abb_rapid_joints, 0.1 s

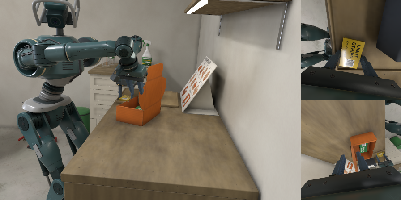R joints 103 34 -94 54 -54 87 -69, 597 -192 187, 0 52 -85, -100 -1 0, 34. L joints 109 53 -117 131 -88 74 -8, 335 193 27, -1 0 -100, 99 13 -1, 62. Torso joints 366. Base. Camera 1063 -1116 449, -38 88 -28, 91 41 5
T_ROB_R: MoveAbsJ [102.5,33.6,-94.2,53.7,-53.6,87.1,-68.7], vmax, fine, tool0;
T_ROB_R: g_MoveTo 34.1;
T_ROB_L: MoveAbsJ [109.1,52.8,-117.1,130.7,-88.2,74.0,-7.8], vmax, fine, tool0;
T_ROB_L: g_MoveTo 62.3;
Set_torso [366.1];
Set_base [0.0,0.0,0.0];

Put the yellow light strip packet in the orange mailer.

T_ROB_R: MoveAbsJ [102.6,33.7,-94.2,53.8,-53.6,87.1,-68.6], vmax, fine, tool0;
T_ROB_L: MoveAbsJ [109.2,52.8,-117.3,131.1,-89.3,74.0,-7.1], vmax, fine, tool0;
T_ROB_L: g_MoveTo 60.2;
Set_base [0.1,-0.2,0.0];
